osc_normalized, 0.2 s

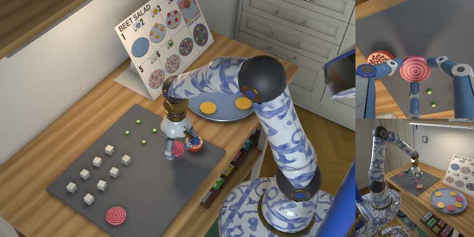R 435 1 72, -1 1 -100, 74 67 0, 50, tips 0 -32 146, 29 16 146, -29 17 146. Base. Camera -30 672 1127, 38 -55 -75, -82 -57 0

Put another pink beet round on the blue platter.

[-0.037, -0.283, 0.000, 0.014, -0.003, -0.118, 0.51, 0.000, 0.000, 0.000, 0.000, 0.000, 0.000, 0.000, 0.000, 0.000, 0.000, 0.000, 0.000]
